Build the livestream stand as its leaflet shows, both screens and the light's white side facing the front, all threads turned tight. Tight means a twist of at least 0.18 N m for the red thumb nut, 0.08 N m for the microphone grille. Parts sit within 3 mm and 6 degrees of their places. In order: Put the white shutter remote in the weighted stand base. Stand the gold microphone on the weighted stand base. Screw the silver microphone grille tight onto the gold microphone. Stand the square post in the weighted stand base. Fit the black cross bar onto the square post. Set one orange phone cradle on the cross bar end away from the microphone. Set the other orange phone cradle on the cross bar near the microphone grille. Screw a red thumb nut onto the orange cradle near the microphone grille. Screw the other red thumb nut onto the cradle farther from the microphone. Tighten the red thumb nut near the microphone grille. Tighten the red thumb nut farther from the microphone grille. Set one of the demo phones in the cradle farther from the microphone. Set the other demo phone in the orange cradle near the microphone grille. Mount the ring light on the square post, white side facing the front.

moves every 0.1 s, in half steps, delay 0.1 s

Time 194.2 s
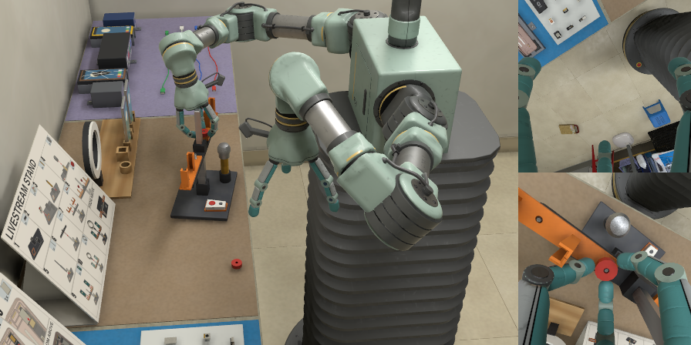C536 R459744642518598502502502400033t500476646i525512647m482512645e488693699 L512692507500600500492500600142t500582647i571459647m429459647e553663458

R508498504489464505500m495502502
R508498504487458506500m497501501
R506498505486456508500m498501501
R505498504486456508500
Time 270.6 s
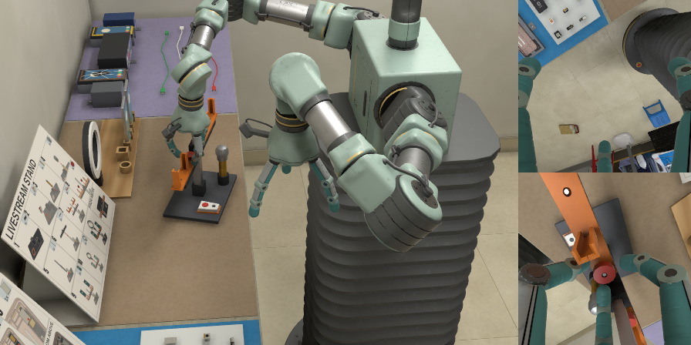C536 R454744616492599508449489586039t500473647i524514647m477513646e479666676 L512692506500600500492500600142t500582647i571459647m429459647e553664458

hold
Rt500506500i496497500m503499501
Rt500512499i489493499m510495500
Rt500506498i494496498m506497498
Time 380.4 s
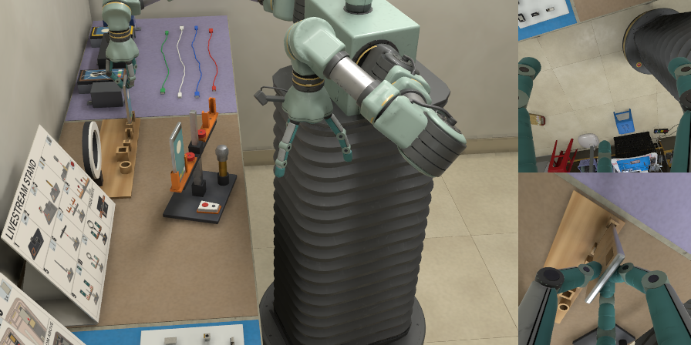C536 R397749718499600500600501508003t500488645i505507643m495506643e460678749 L521692540500600500466500594142t500582647i571459647m429459647e573663504

R503476500
R503478500
hold
hold
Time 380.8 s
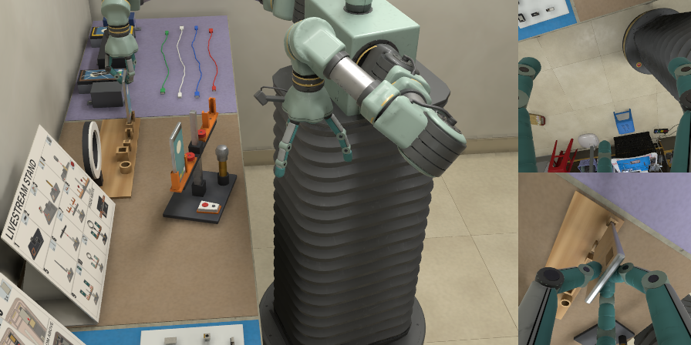C536 R397746718499600500600501508003t500488645i505506643m495506643e460677749 L521692540500600500466500594142t500582647i571459647m429459647e573663504

hold
hold
R504480499
R507462495
R518440487500502500500
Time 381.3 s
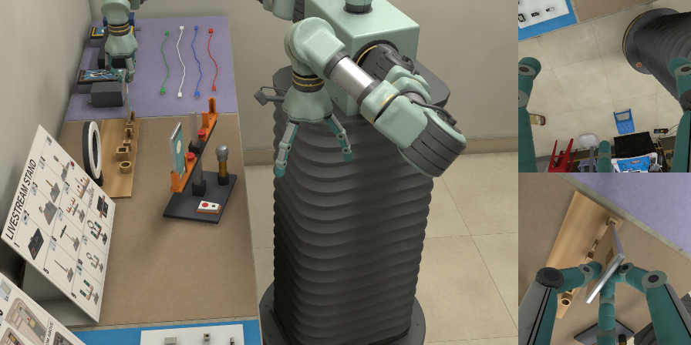C536 R397743717499600500600501509003t500488645i505506643m495506643e461676750 L521692540500600500466500594142t500582647i571459647m429459647e573663504

R531428475500506500500
R548424461498508501500
R562424449497508500500
R572428442497508500500
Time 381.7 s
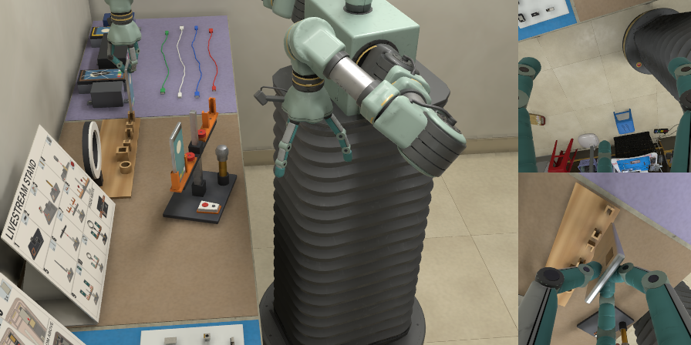C536 R403732712499600499600501505003t500488645i505507643m495506643e463671752 L521692540500600500466500594142t500582647i571459647m429459647e573663504

R575432437497510500500
R579438434497510500500
R579440434497510500500
R580442433499510498500
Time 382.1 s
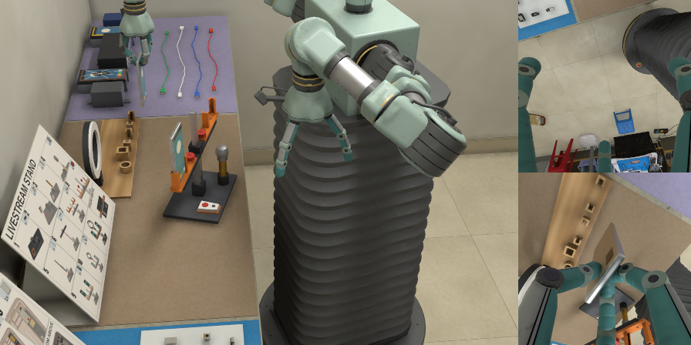C536 R416722702499600498600501500003t500488645i505507643m495506643e465667754 L521692540500600500466500594142t500582647i571459647m429459647e573663504

R580440433497508500500
R580442433497508500500
R580440433497508500500e494466482
R580442433497510500500e491466477
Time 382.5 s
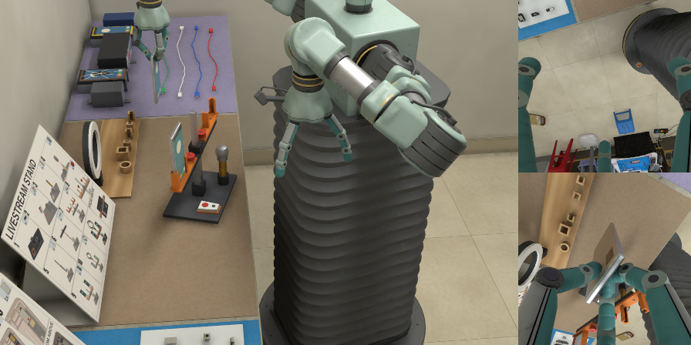C536 R428713691499600497600501495003t500488645i505507643m495506643e465664753 L521692540500600500466500594142t500582647i571459647m429459647e573663504

R581440435499510498500
R581442435497510500500
R581442435497508500500
R579442434497508500500
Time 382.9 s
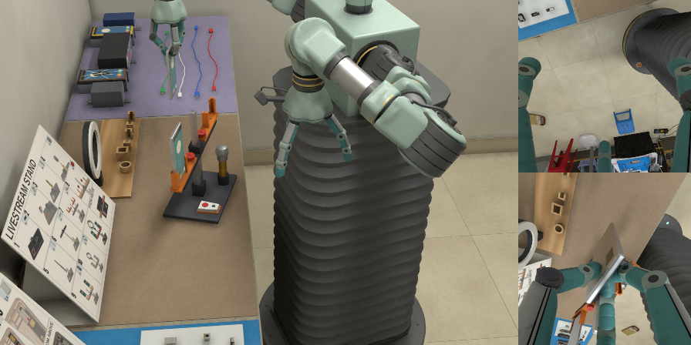C536 R441704680498600496599501489003t500488645i505507643m495506643e464658748 L521692540500600500466500594142t500582647i571459647m429459647e573664504

R579442434497508500500
R580444433497510500500
R583450434497510500500
R581468435497510500500
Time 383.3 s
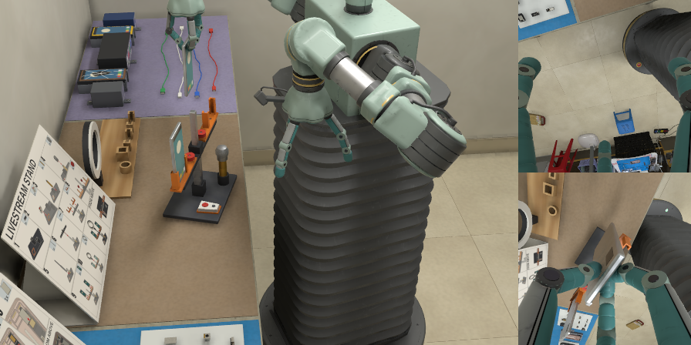C536 R454695669498600495599501484003t500488645i505507643m495506643e460652740 L521692540500600500466500594142t500582647i571459647m429459647e573664504

R575490440499508498500
R555516456499506498500
R531534478499504498500
R513532494
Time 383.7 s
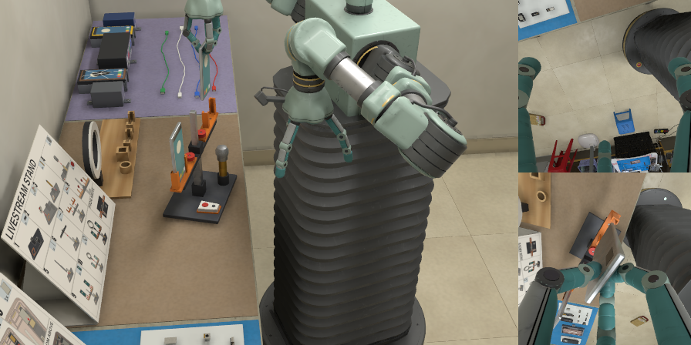C536 R464696660498600495598501480003t500488645i505507643m495506643e456651732 L521692540500600500466500594142t500582647i571459647m429459647e573664504

hold
hold
hold
hold
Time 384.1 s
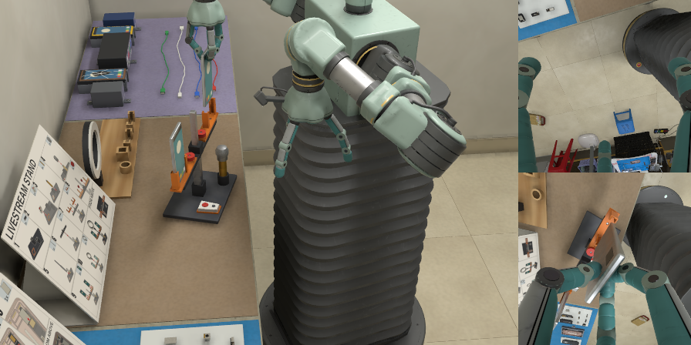C536 R464699660498600494598501479003t500488645i505507643m495506643e456653732 L521692540500600500466500594142t500582647i571459647m429459647e573664504

hold
R501500502
R500506503
R501512504
R502514503
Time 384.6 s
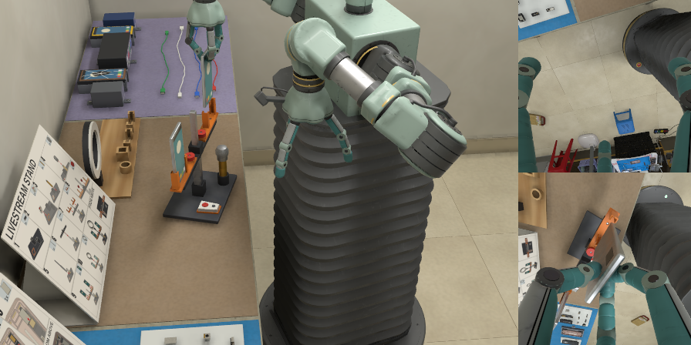C536 R464700660498600494598500480003t500488645i505507643m495506643e455654732 L521692540500600500466500594142t500582647i571459647m429459647e573664504

R502514503
R502508506
R503504510
R505500514
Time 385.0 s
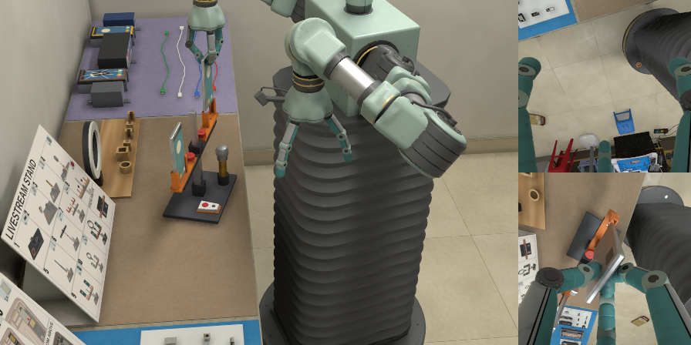C536 R464702661498600494598500479003t500488645i505507643m495506643e455655733 L521692540500600500466500594142t500582647i571459647m429459647e573664504

R505498514
R505500511
R503504505
R501510494506500498500
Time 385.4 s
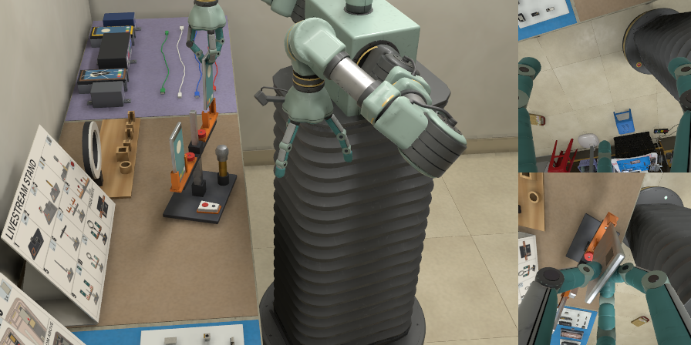C536 R465702662498600494598501480003t500488645i505507643m495506643e456656735 L521692540500600500466500594142t500582647i571459647m429459647e573664504

R498514487510502497500
R497518478517502496500
R497520478518500497500
R498518484
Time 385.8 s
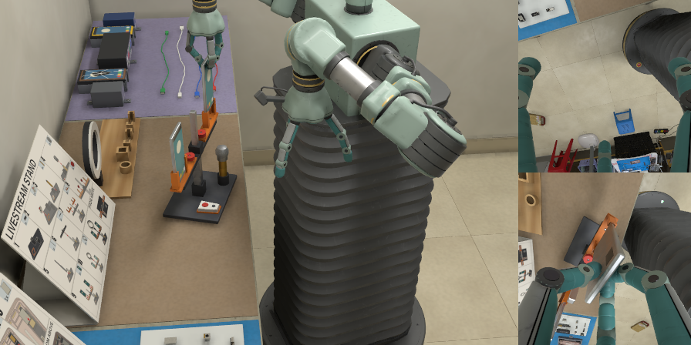C536 R464706660500600501598500479003t500488645i505507643m495506643e453655728 L521692540500600500466500594142t500582647i571459647m429459647e573664504

R500514493
R502514503500500500500
R503514508
R504518509496500501500
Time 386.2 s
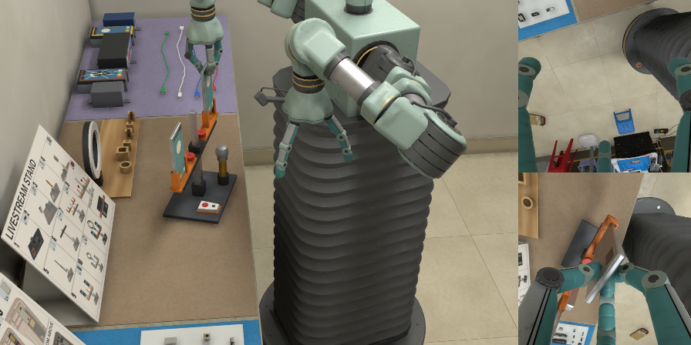C536 R464709659500600504598500479003t500488645i505507643m495506643e452656726 L521692540500600500466500594142t500582647i571459647m429459647e573664504

R503522508
R503524508496500501500
R503522508
R503518508
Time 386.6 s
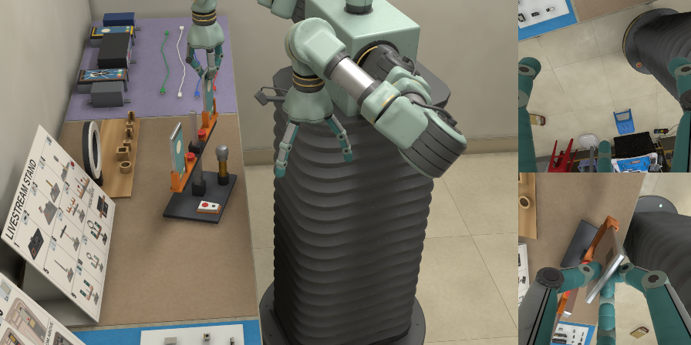C536 R464713660500600502598500479003t500488645i505507643m495506643e452659728 L521692540500600500466500594142t500582647i571459647m429459647e573664504

R503514508498500501500
hold
R502502503498500501500
hold
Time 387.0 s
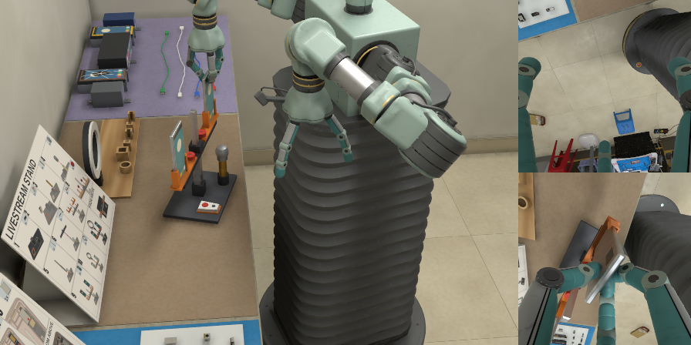C536 R464715660500600501598501479003t500488645i505507643m495506643e452661729 L521692540500600500466500594142t500582647i571459647m429459647e573664504

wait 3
R502498503
hold
hold
R501500504t500515491i485489488m516489488
Rt500501500i499500500m501500500
Rt500499500i501501500m499501500
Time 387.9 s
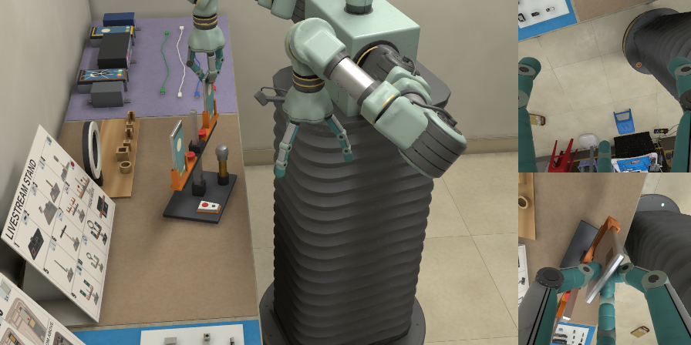C536 R464715661500600501598501479005t500487645i506507643m494507643e452661729 L521692540500600500466500594142t500582647i571459647m429459647e573664504

R501498502t500498500i502501500m498501500
Rt500497499i503501499m497501499
Rt500492500i508503501m492503501
Rt500489500i512504502m488504502
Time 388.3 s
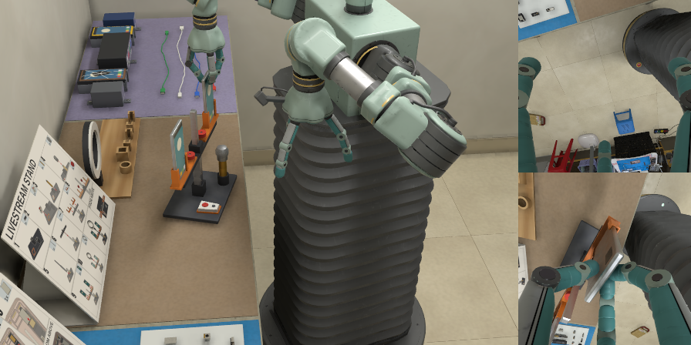C536 R464715660500600501598501479013t500482645i510509643m490509644e452661729 L521692540500600500466500594142t500582647i571459647m429459647e573664504

Rt500492501i511504503m489504503
Ri508503502m492503502
hold
Ri503501501
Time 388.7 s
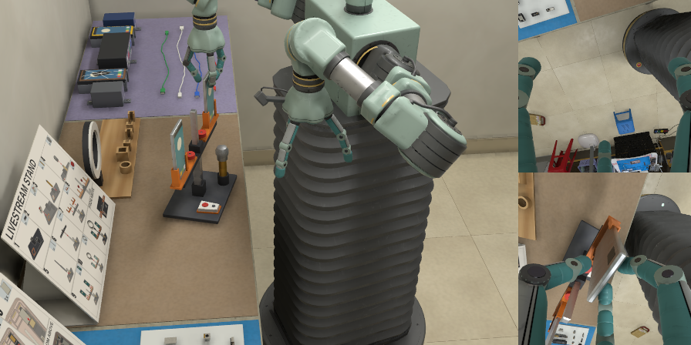C536 R464715660500600501598501479034t500474646i521513646m479513646e452661729 L521692540500600500466500594142t500582647i571459647m429459647e573664504

Rm498500500
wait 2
R504482502
R502464503t500496500i504502500m496502500
R500448503t500493500i507503500m494504500
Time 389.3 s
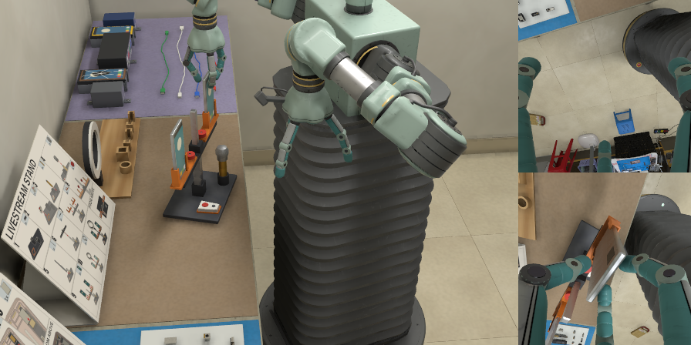C536 R464714660500600501598501479036t500474646i522513647m478513646e452660729 L521692540500600500466500594142t500582647i571459647m429459647e573664504

R492442506i506503500
R466450514
R435464526
R409486535
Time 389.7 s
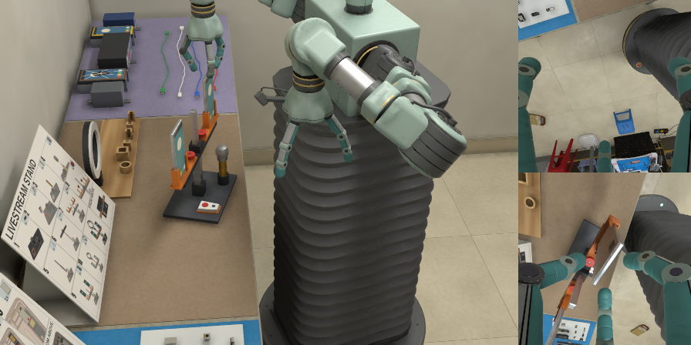C536 R461706661499600501598501479050t500467647i528516647m472517646e454655731 L521692540500600500466500594142t500582647i571459647m429459647e573664504

R398506540
R408516536
R426518530
R455512520
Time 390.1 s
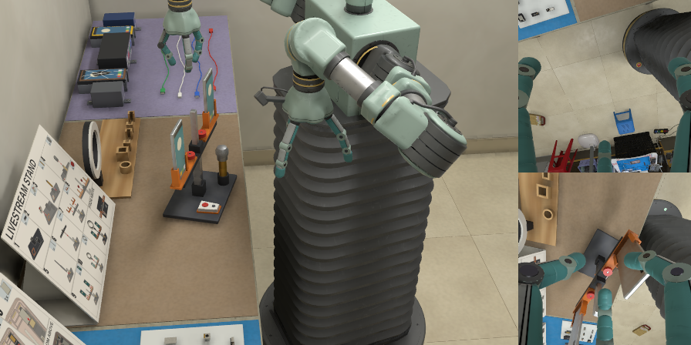C536 R445706667500600501598500479050t500467647i529517647m472517646e456657736 L521692540500600500466500594142t500582647i571459647m429459647e573664504

hold
R495500503
hold
R503498500500498500500
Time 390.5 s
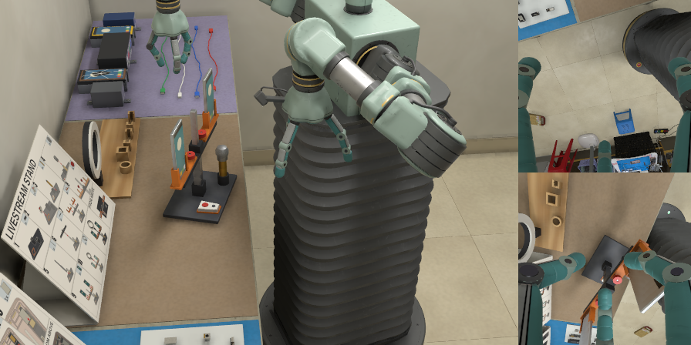C536 R441708668500600501598500479050t500467647i529517647m472517646e456657736 L521692540500600500466500594142t500582647i571459647m429459647e573664504

hold
hold
hold
B500500504
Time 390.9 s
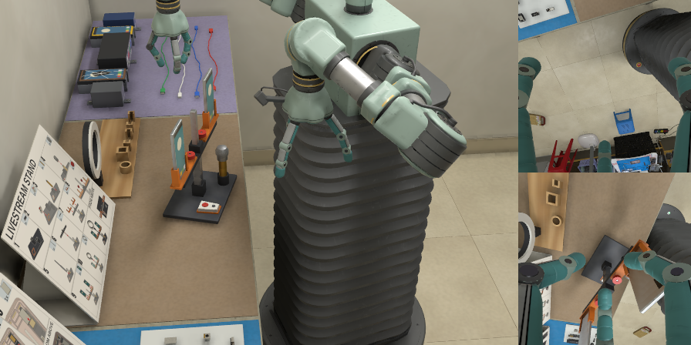C536 R441708668500600501598500480050t500467647i529517647m472517646e456657736 L521692540500600500466500594142t500582647i571459647m429459647e573664504

B500499518
B501498536
B501498552
B501498560
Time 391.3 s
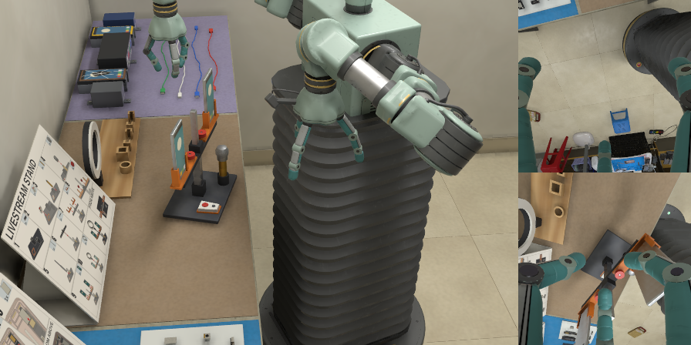C536 R439708658500600501599500489050t500467646i529517647m472517646e448657727 L530692537500600500457500590142t500582647i571459647m429459647e585664506

B500497561
R503496500 B500497554
B500498541
B501500523
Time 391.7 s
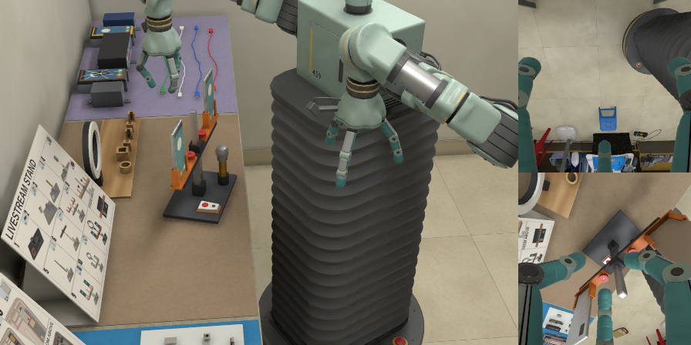C536 R439707639500600501600500505050t500467647i529517647m472517646e436657708 L548692534500600500443500582142t500582647i571459647m429459647e607664512

hold
hold
hold
hold
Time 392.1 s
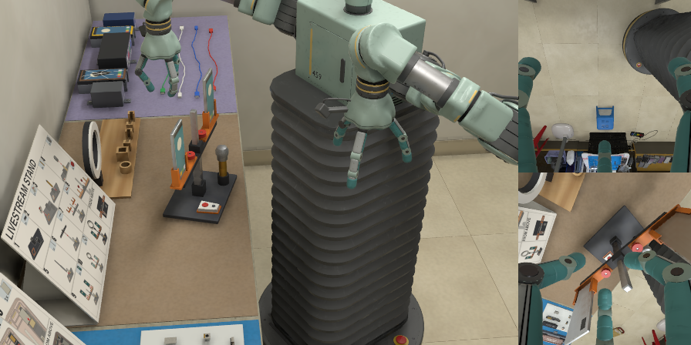C536 R439708637500600501600500506050t500467647i529517647m472517646e436657707 L549692534500600500442500582142t500582647i571459647m429459647e609664513

hold
hold
hold
hold
R481502504
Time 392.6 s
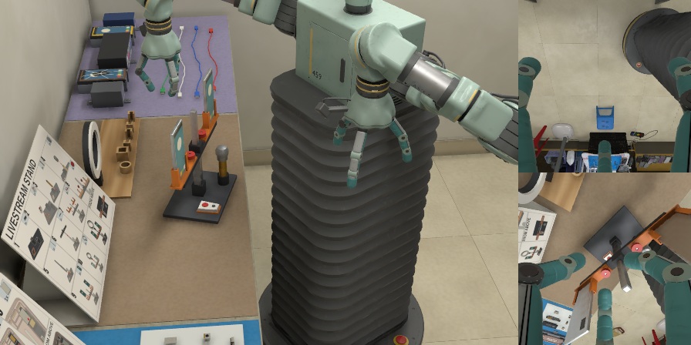C536 R439707637500600501600500506050t500467647i529517647m472517646e436657707 L549692534500600500442500582142t500582647i571459647m429459647e609664513

R457506506
R426512510
R406518513500498500500
R387522514
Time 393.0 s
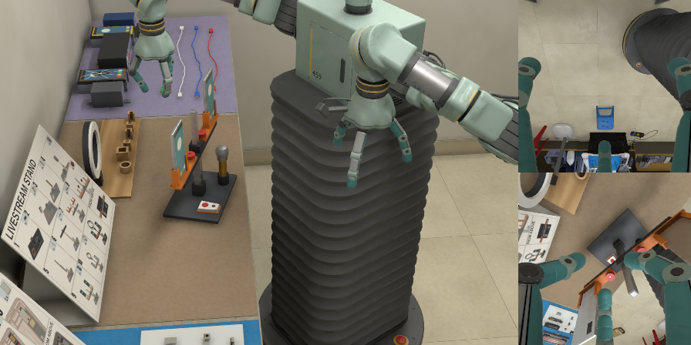C536 R431709638500600501600500506050t500467646i529517647m472517646e436658707 L549692534500600500442500582142t500582647i571459647m429459647e609664513

R378524515498498501500
R373524514498498501500
R371526515
R373530514
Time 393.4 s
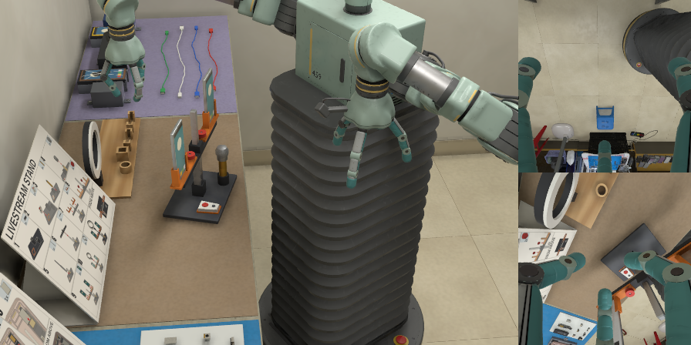C536 R411713639501600500600499508050t500467647i529517647m472517646e434660705 L549692534500600500442500582142t500582647i571459647m429459647e609664513

R378536515500498503500
R394548514
R413558512
R444562508
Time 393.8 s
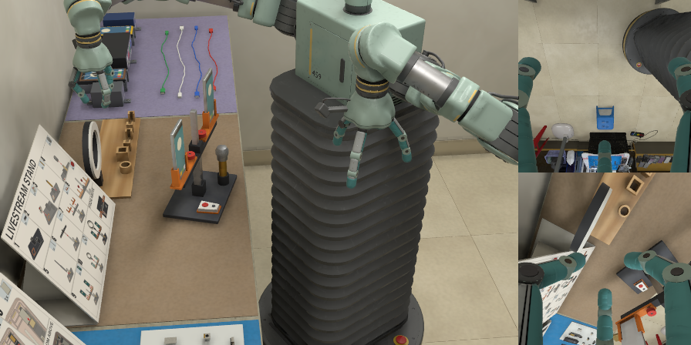C536 R392720641500600500600499509050t500467647i529517647m472517646e433664698 L549692534500600500442500582142t500582647i571459647m429459647e609664513

R472558505
R492538503
R500518503
hold
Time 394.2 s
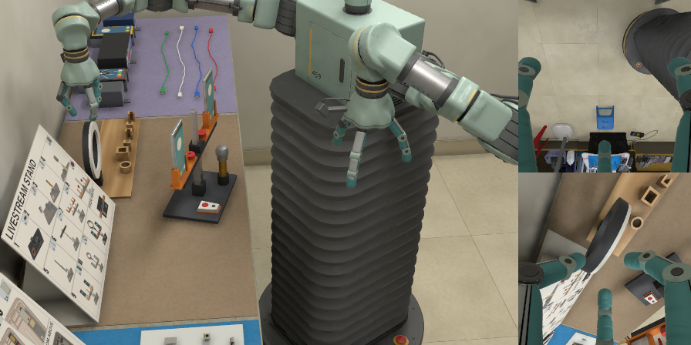C536 R386729642500600500600500509050t500467647i529517647m472517646e432669697 L549692534500600500442500582142t500582647i571459647m429459647e609664513

hold
R503498500
hold
R503504500
R504514502499500498500
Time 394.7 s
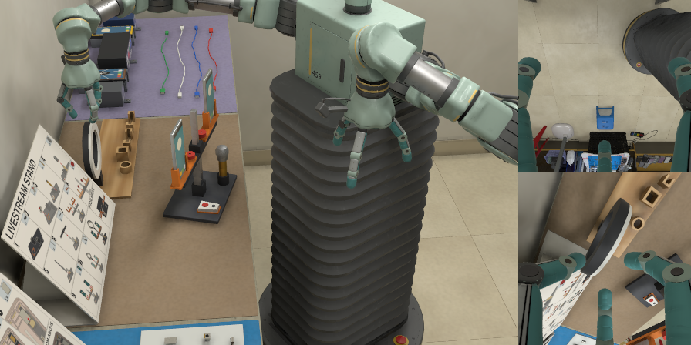C536 R386729642500600500600500509050t500467647i529517647m472517646e432669697 L549692534500600500442500582142t500582647i571459647m429459647e609664513

R505526504
R505536504
R502542503
R502544503
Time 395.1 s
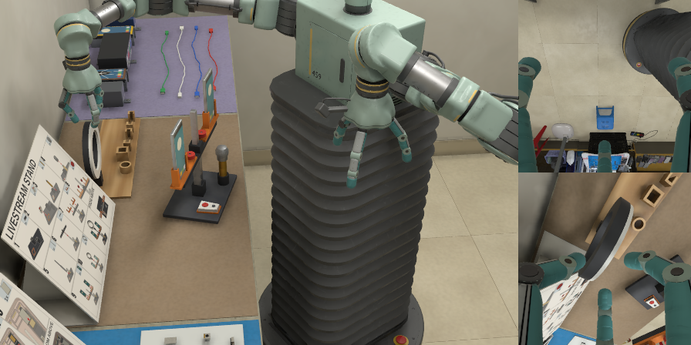C536 R386735642500600500600500509050t500467646i529517647m472517646e431672697 L549692534500600500442500582142t500582647i571459647m429459647e609664513

R501538502
R504532502
R503520500
R504512502
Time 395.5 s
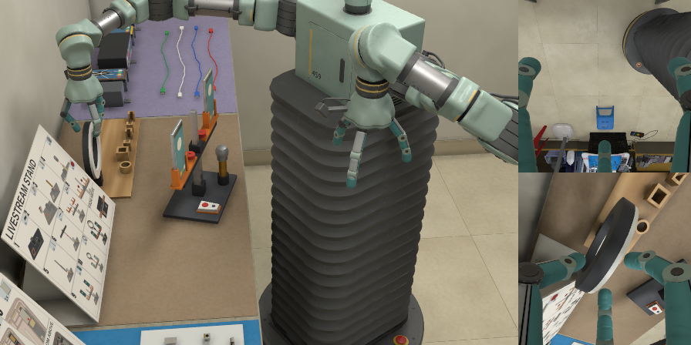C536 R387741642501600500600500509050t500467647i529517647m472517646e431675697 L549692534500600500442500582142t500582647i571459647m429459647e609664513

hold
hold
hold
R501496502t500504500i496498500m503498500
Rt500512500i489494500m510494500
